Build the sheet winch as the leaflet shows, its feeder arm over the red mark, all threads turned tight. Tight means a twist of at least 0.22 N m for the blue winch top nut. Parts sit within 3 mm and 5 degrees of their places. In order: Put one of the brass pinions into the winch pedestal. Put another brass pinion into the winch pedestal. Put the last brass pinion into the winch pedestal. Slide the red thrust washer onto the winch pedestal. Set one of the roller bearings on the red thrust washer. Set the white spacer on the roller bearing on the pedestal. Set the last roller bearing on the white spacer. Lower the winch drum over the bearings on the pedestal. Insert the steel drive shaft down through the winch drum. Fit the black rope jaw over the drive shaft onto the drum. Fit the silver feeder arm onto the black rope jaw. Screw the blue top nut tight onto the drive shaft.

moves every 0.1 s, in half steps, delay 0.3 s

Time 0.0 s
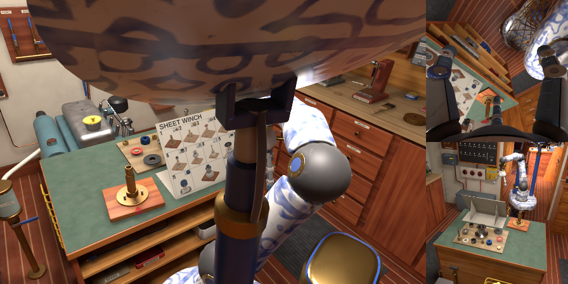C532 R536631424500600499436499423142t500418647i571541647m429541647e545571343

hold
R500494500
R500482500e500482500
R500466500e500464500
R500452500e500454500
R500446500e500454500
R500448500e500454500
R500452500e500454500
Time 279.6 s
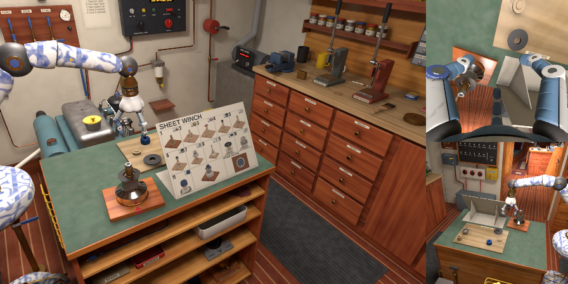C532 R428645503499600500595501530089t500448646i545526647m455526646e352565457

R509612526500500502500
R502608512
R494602500
R484588489
R481574485
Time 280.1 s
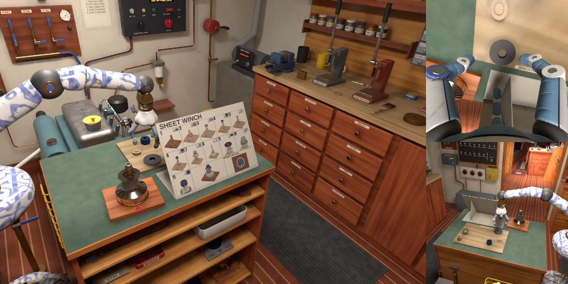C532 R435666517497600498595503530089t500448646i546526647m455526646e364587470

R479556483
R479542483
hold
R475524481
R473522479
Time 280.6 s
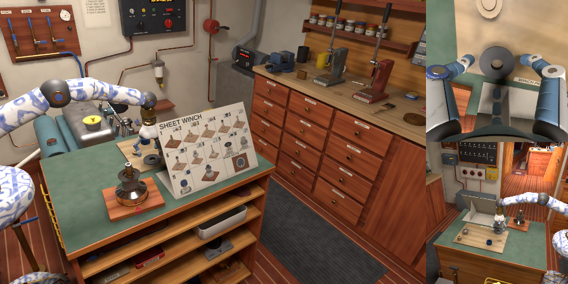C532 R437684519498600500595502531089t500448646i546526647m455526646e368596472

hold
hold
R471526479496502504500
R471534479
R471544479496500504500
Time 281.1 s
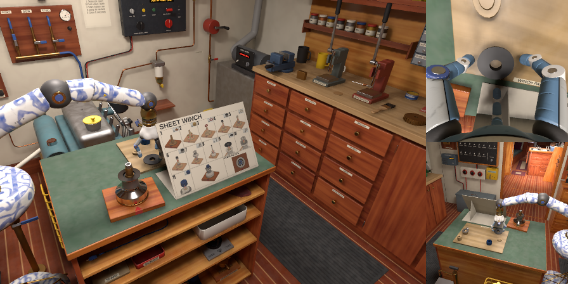C532 R437684520499600500595501531089t500448646i546526647m455526646e368596472

R475550479496500504500
R475546481
R477536483
hold
hold
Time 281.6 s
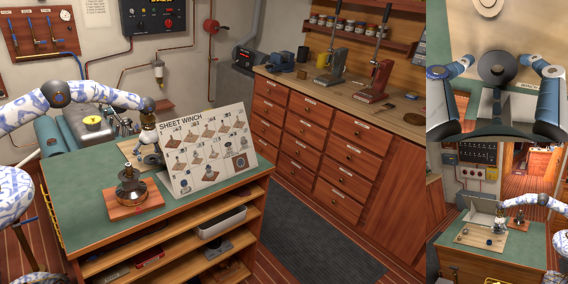C532 R436690519500600500595500530089t500448646i546526647m455526646e368596473

Rt500503500i498499500m503499500
R477518481t500509500i493496500m508496500
Rt500512500i490494500m511494500
Rt500512500i490494500m510494500
Rt500501500i497498500m500499500
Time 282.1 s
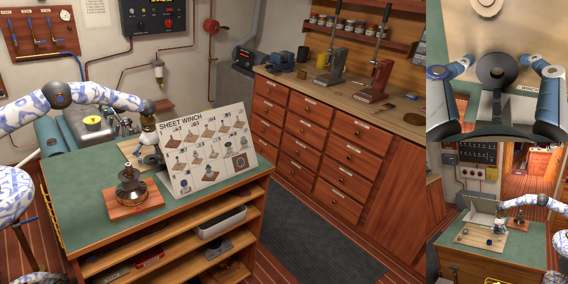C532 R437691519500600500595500530088t500448646i545526647m455526646e368598473

Rt500504499i494497499m506496499
Rt500508498i488493497m512493497
Rt500512497i485491496m516491496
hold
Rm515492497
Rt500511498
